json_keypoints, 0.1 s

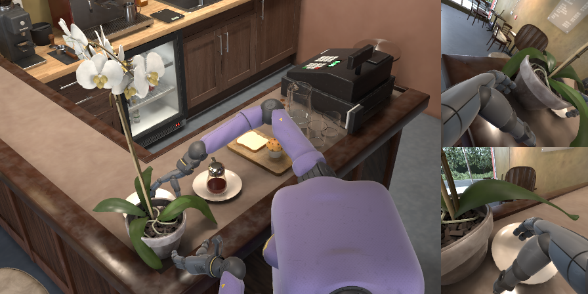R 539 -333 69, 9 59 -81, 98 -22 -4, 83, tips 17 -11 104, 26 92 107, 7 92 107. L 442 -97 79, 15 -93 -33, -92 -26 29, 83, tips 17 11 104, 26 -92 107, 7 -92 107. Camera 334 962 1237, 1 -81 -59, -100 1 -2
{"right": {"points": [528.0, -403.6, 165.3, 489.3, -322.2, 70.9, 589.4, -344.4, 66.5], "thumb": [16.7, -11.1, 104.0], "index": [26.3, 91.8, 106.5], "middle": [7.2, 91.8, 106.5]}, "left": {"points": [423.7, 14.9, 119.1, 394.9, -110.0, 94.4, 489.4, -83.8, 64.4], "thumb": [16.8, 11.1, 104.1], "index": [26.3, -92.0, 106.5], "middle": [7.2, -92.0, 106.5]}}

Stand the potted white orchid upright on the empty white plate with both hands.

{"right": {"points": [535.9, -390.5, 159.3, 493.0, -302.5, 72.9, 594.4, -317.2, 68.5], "thumb": [16.8, -11.0, 104.1], "index": [26.3, 92.9, 106.5], "middle": [7.2, 91.7, 106.6]}, "left": {"points": [423.7, 14.9, 119.1, 394.8, -110.0, 94.5, 489.4, -83.8, 64.5], "thumb": [16.7, 10.8, 104.2], "index": [26.3, -92.3, 106.4], "middle": [7.2, -91.8, 106.6]}}
